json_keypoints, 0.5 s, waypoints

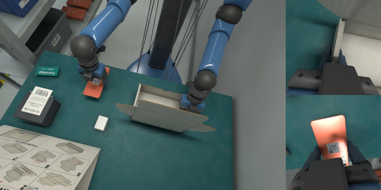R 485 -289 68, 0 0 -100, 0 -100 0, 76. L 544 145 23, 41 0 -91, 1 -100 0, 20. Base. Camera 765 -68 687, -39 0 -92, -22 97 10
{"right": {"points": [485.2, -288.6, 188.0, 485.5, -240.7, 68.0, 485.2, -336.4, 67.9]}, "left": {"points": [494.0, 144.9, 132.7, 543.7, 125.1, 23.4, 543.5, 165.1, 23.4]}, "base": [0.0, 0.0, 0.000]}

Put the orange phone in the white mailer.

{"right": {"points": [478.8, -229.1, 216.3, 473.0, -204.9, 90.6, 499.6, -289.7, 105.4]}, "left": {"points": [495.0, 147.3, 127.4, 545.4, 127.0, 18.5, 545.3, 167.0, 18.3]}, "base": [-0.1, 0.2, 0.000]}
